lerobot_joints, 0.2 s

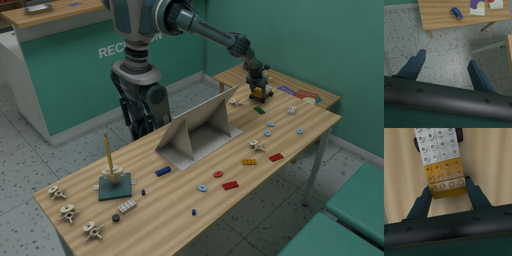R joints 55 54 -96 69 -108 31 19, 514 -399 58, 37 4 -93, 12 -99 0, 62. L joints 61 44 -47 87 -118 78 9, 618 260 369, 49 -20 -85, -37 -93 1, 78. Torso joints 500. Base. Camera -882 -1321 1006, 55 58 -59, 73 -69 0
{"right_j1.pos": 55.2, "right_j2.pos": 53.9, "right_j3.pos": -95.5, "right_j4.pos": 69.2, "right_j5.pos": -108.3, "right_j6.pos": 30.6, "right_j7.pos": 19.4, "right_grip.pos": 57, "left_j1.pos": 61.1, "left_j2.pos": 43.8, "left_j3.pos": -47.0, "left_j4.pos": 86.5, "left_j5.pos": -117.9, "left_j6.pos": 77.6, "left_j7.pos": 9.2, "left_grip.pos": 71, "t1.pos": 499.8, "forward.pos": 0.0, "left.pos": 0.0, "turn_left.pos": 0.0}

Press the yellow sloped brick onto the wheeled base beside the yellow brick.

{"right_j1.pos": 55.3, "right_j2.pos": 53.9, "right_j3.pos": -95.6, "right_j4.pos": 69.6, "right_j5.pos": -108.8, "right_j6.pos": 31.0, "right_j7.pos": 20.0, "right_grip.pos": 48, "left_j1.pos": 61.1, "left_j2.pos": 43.7, "left_j3.pos": -47.0, "left_j4.pos": 86.5, "left_j5.pos": -117.9, "left_j6.pos": 77.6, "left_j7.pos": 9.2, "left_grip.pos": 71, "t1.pos": 499.5, "forward.pos": 0.2, "left.pos": 0.0, "turn_left.pos": 0.0}
